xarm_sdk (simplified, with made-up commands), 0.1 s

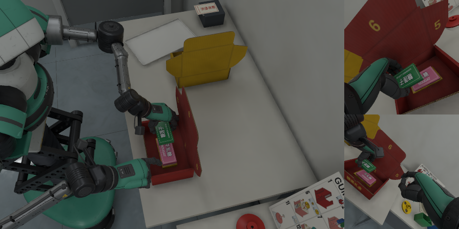R 448 -319 1030, 19 7 -98, 92 33 20, 0, tips 32 78 95, 29 110 121, 5 40 64, -10 37 59, -22 38 55. L 518 -92 906, 1 -1 -100, -99 -17 0, 51, tips 15 -14 125, 21 -80 125, 4 -81 125, -13 -81 122, -28 -78 109. Base. Camera 514 -631 1842, 4 54 -84, 100 -7 0
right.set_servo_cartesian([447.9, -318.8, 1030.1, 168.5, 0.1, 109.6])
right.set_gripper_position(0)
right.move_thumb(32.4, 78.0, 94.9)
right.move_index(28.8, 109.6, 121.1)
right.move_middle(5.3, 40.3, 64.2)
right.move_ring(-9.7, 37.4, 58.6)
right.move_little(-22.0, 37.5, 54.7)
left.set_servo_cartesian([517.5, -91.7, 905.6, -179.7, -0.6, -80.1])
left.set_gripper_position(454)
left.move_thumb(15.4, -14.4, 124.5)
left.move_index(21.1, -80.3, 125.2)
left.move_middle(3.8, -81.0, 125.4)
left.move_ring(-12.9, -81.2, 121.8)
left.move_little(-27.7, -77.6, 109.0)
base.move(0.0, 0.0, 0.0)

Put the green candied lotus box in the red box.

right.set_servo_cartesian([447.7, -318.8, 1030.2, 168.4, 0.0, 109.6])
right.move_thumb(32.3, 77.7, 95.2)
right.move_index(28.5, 109.2, 121.2)
right.move_middle(5.3, 39.5, 64.2)
right.move_ring(-9.7, 37.4, 58.5)
right.move_little(-21.2, 37.2, 54.9)
left.set_servo_cartesian([522.2, -117.3, 867.0, -180.0, -0.5, -81.0])
left.set_gripper_position(324)
left.move_thumb(15.3, -25.6, 123.3)
left.move_index(21.0, -73.7, 125.1)
left.move_middle(3.9, -78.2, 125.1)
left.move_ring(-12.7, -79.9, 121.5)
left.move_little(-27.6, -78.0, 109.0)
